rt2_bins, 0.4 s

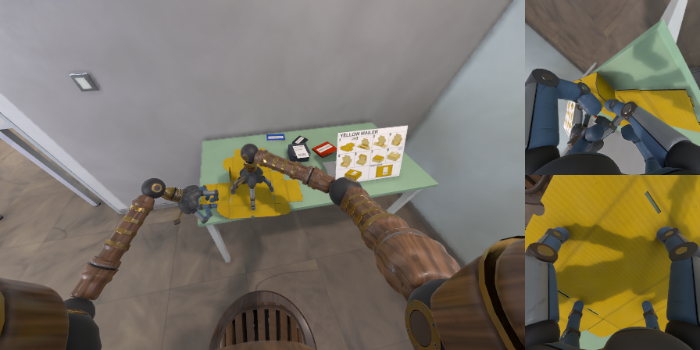R 696 16 18, 0 0 -100, 100 1 0, 195, tips 0 -108 179, 110 0 178, 0 110 179, -109 1 179. L 581 207 62, 13 -66 -74, -13 73 -68, 7, tips 0 -7 174, 34 0 132, 0 -34 132, -34 0 132. Base. Camera 109 -3 817, 66 -4 -75, -6 -100 0

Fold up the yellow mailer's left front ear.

0 128 128 128 128 128 128 15 128 128 128 128 128 128 128 128 128 128 128 127 128 132 127 128 128 128 241 128 129 129 128 128 128 128 128 128 128 128 128 128 128 128
